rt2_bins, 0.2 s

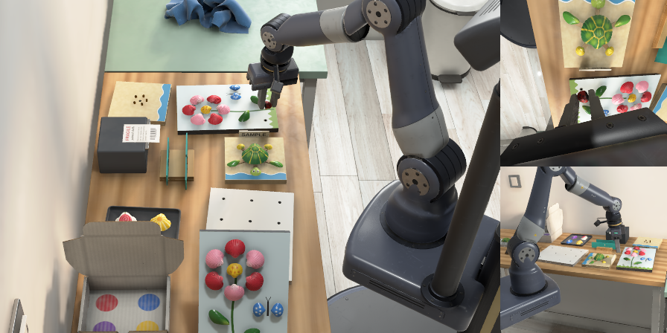R 501 -94 898, 11 -4 -99, 65 76 4, 21. Camera -189 1253 2230, 33 -61 -72, -86 -51 4

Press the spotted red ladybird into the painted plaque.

0 134 119 117 132 139 102 229
